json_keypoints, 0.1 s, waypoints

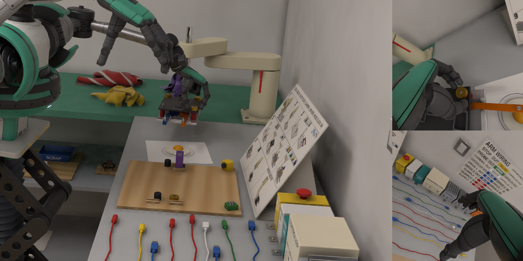R 393 -472 456, 0 0 -100, 100 0 0, 96, tips 15 -12 123, 21 106 124, 4 106 125, -13 107 122, -28 104 102. L 466 426 134, 0 -1 -100, -91 -42 1, 29, tips 16 -25 123, 23 -69 125, 6 -69 125, -10 -41 59, -22 -41 53. Base. Camera 566 -1638 713, -4 95 -31, 99 7 8
{"right": {"points": [392.2, -471.8, 576.1, 334.7, -471.8, 455.8, 450.7, -471.9, 456.3], "thumb": [15.0, -12.0, 123.1], "index": [21.1, 105.7, 124.2], "middle": [4.0, 106.2, 125.3], "ring": [-12.5, 106.7, 121.6], "little": [-28.2, 104.4, 102.2]}, "left": {"points": [466.7, 427.3, 253.5, 444.0, 415.9, 133.7, 488.3, 436.4, 133.3], "thumb": [15.7, -24.9, 123.5], "index": [23.0, -68.6, 124.8], "middle": [5.5, -68.8, 125.0], "ring": [-10.0, -41.1, 58.9], "little": [-22.0, -40.8, 53.2]}, "base": [0.0, 0.0, 0.000]}

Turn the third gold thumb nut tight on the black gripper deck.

{"right": {"points": [392.9, -471.9, 575.8, 334.8, -471.9, 455.9, 450.8, -471.9, 455.8], "thumb": [14.9, -11.9, 123.1], "index": [21.1, 105.6, 124.3], "middle": [3.9, 106.2, 125.3], "ring": [-12.6, 106.7, 121.6], "little": [-28.2, 104.3, 102.2]}, "left": {"points": [468.1, 425.3, 253.7, 452.0, 405.1, 133.7, 483.5, 445.8, 133.6], "thumb": [15.0, -22.5, 123.9], "index": [24.0, -70.6, 125.8], "middle": [5.6, -69.8, 124.9], "ring": [-10.0, -40.1, 64.9], "little": [-22.0, -39.8, 55.1]}, "base": [-0.1, -0.2, 0.000]}
